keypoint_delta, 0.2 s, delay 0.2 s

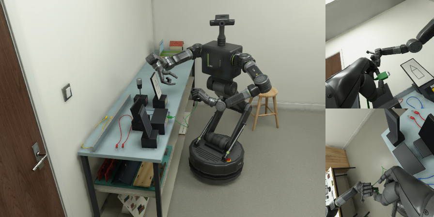R 47 741 1767, 94 28 -17, -33 75 -57, 17, tips 15 24 124, 15 69 125, 7 44 74, -10 40 66, -22 39 59. L 160 863 1774, -83 33 45, 31 94 -12, 6, tips 18 -32 107, 18 -59 108, 6 -45 63, -10 -43 56, -22 -42 51. Base. Camera 1078, -2 47 88, 100 5 0

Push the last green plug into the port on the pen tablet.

R500499505499502497502495502t500500500i500500500m500500500r500500499l500500500 L500498504499495500502506499t503475484i506526482m500500500r500500500l501500501 B515512494
